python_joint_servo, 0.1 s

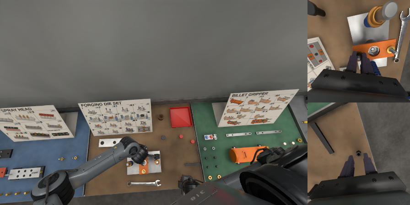R joints -15 35 -84 101 25 -62 8, -10 -112 52, 0 0 -100, -82 57 0, 30. L joints 44 15 -104 88 -59 -43 -159, 246 31 92, 0 0 -100, -70 71 0, 16. Torso joints 769. Base. Head -29 69. Camera 209 -27 996, 32 -17 -93, -48 -88 0
right.servo_j([-0.259, 0.616, -1.468, 1.758, 0.436, -1.085, 0.132])
right.gripper.move(0.030)
left.servo_j([0.771, 0.266, -1.819, 1.541, -1.031, -0.748, -2.777])
left.gripper.move(0.016)
torso.move(0.769)
base.move(0.000, 0.000, 0.000)
head.move(-0.500, 1.198)

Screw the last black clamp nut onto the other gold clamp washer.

left.servo_j([0.748, 0.274, -1.787, 1.539, -1.041, -0.766, -2.685])
left.gripper.move(0.031)
